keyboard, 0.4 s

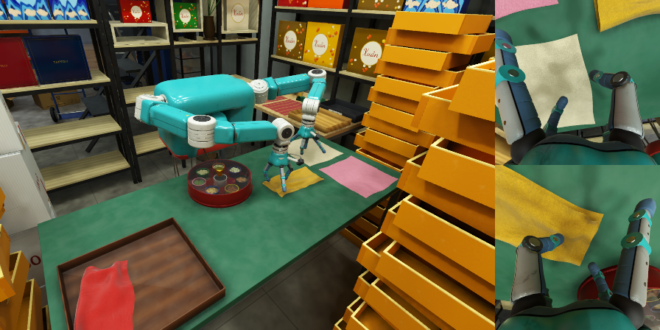R 142 598 884, 1 100 0, -98 1 -20, 56, tips 0 -35 123, 91 0 113, 0 34 123, -92 0 112. L 294 591 1129, 0 100 1, -41 1 -91, 50, tips 0 32 123, 96 0 108, 0 -32 123, -92 0 113. Base. Camera 648, 2 52 85, 100 -4 0

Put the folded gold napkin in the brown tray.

R> d1 f3 s2 q11 l1 index 1 0 -2 L> a5 f4 w20 e13 ring 1 0 1
